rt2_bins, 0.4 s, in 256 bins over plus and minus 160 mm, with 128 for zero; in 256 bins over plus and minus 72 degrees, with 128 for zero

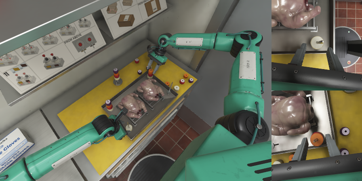R 574 -414 131, 0 43 -90, 100 -2 0, 42. L 410 -36 115, -7 -43 -90, -98 17 0, 49. Base. Camera 212 73 856, 38 -36 -86, -69 -72 0

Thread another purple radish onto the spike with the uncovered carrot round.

0 149 101 139 118 127 128 136 128 128 128 128 128 128 141 128 128 128
